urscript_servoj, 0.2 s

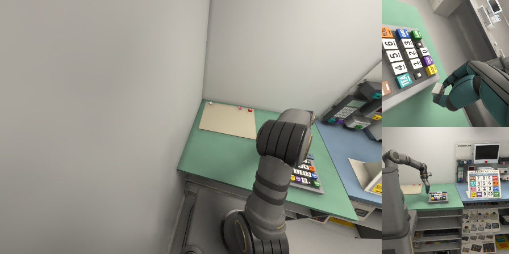R joints -18 32 -49 98 1 85 126, 362 -172 90, 3 12 -99, -93 -35 -7, 8, tips 13 25 104, 13 53 105, 5 38 53. Torso joints 470. Base. Camera 14 179 638, 62 17 -77, 26 -97 0
servoj([-0.3199, 0.5510, -0.8535, 1.7171, 0.0176, 1.4835, 2.1907])
rq_move(230)
set_thumb([0.013, 0.025, 0.104])
set_index([0.013, 0.053, 0.105])
set_middle([0.005, 0.038, 0.053])
set_torso([0.470])
set_base([0.000, 0.000, 0.0000])

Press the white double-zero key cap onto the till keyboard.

servoj([0.0278, 0.7297, -0.7945, 1.5159, 0.2372, 1.7980, 2.0260])
rq_move(255)
set_thumb([0.017, 0.057, 0.089])
set_index([0.019, 0.024, 0.090])
set_middle([0.005, 0.037, 0.053])
set_base([0.000, 0.000, -0.0001])
